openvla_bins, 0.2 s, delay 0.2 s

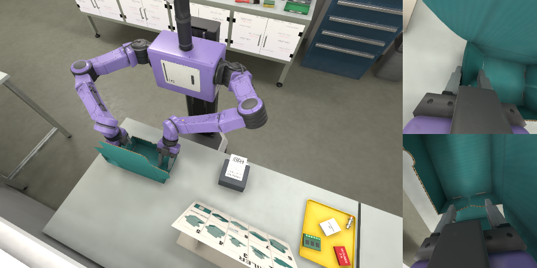R -375 70 985, 2 52 86, -35 80 -48, 69. L -172 144 955, -25 85 46, -93 -34 12, 39. Base. Camera 958, -2 -51 -86

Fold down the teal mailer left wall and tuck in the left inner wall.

128 128 128 128 128 128 190 131 131 130 128 129 128 63 128 128 128
